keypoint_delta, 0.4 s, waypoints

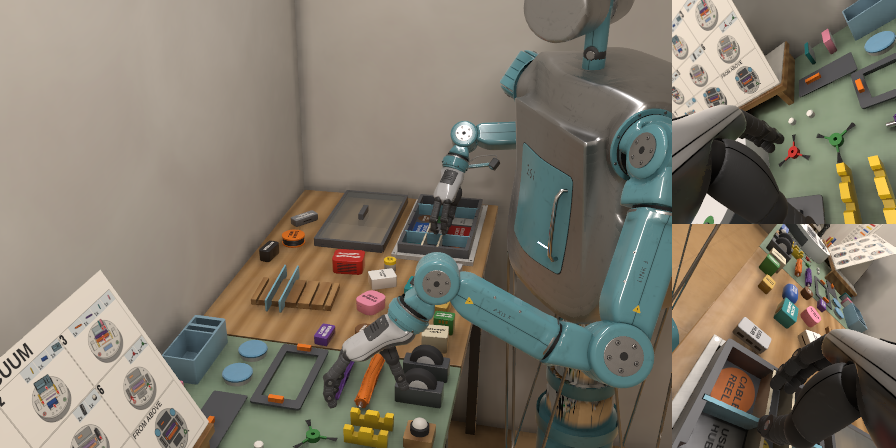R 241 824 1712, -7 100 0, -52 -4 -85, 32, tips 15 25 124, 24 68 126, 6 77 126. L 26 762 992, 0 100 0, 98 0 21, 96, tips 15 12 123, 21 -106 124, 4 -106 125. Base. Camera 1668, -1 43 90, 100 3 0

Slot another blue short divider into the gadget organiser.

R350482445514501484490501519t500499500i500500500m501492499 L500500500 B500500500
